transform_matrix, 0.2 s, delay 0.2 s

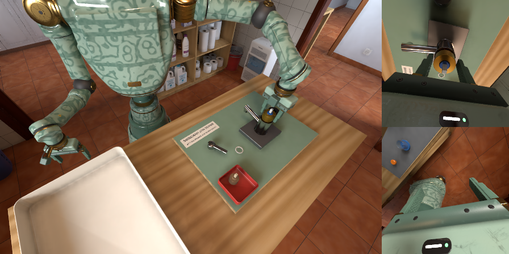R 362 -306 787, 0 0 -100, 0 -100 0, 110. L 393 554 978, -1 0 -100, 90 43 -1, 57. Base. Camera 828 131 1505, -62 12 -78, 17 99 3
right matrix: 1.000 0.000 0.000 0.362 0.000 -1.000 0.000 -0.306 0.000 0.000 -1.000 0.787; gripper: 0.110
left matrix: -0.434 0.901 -0.007 0.393 0.901 0.434 -0.002 0.554 0.001 -0.007 -1.000 0.978; gripper: 0.057
base: 0.000 0.000 0.000

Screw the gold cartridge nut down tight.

left matrix: -0.431 0.902 -0.004 0.392 0.902 0.431 -0.003 0.553 -0.001 -0.005 -1.000 0.979; gripper: 0.038
